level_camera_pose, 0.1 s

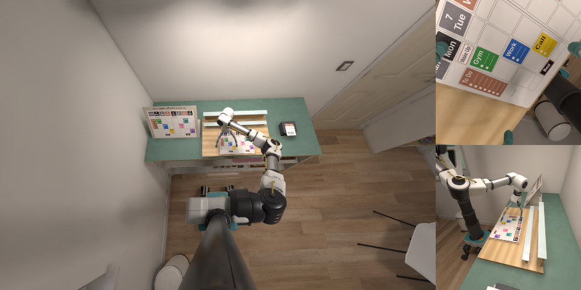R 66 1125 487, 1 96 -29, 3 -29 -96, 175, tips 0 -97 200, 83 48 200, -83 48 200. Base. Camera 1194, 0 93 38, 100 0 0
R516781372501596471503471404175t500500500i500500500m500500500 B500500500

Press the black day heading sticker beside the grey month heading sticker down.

R518775372501596471503471404175t500498499
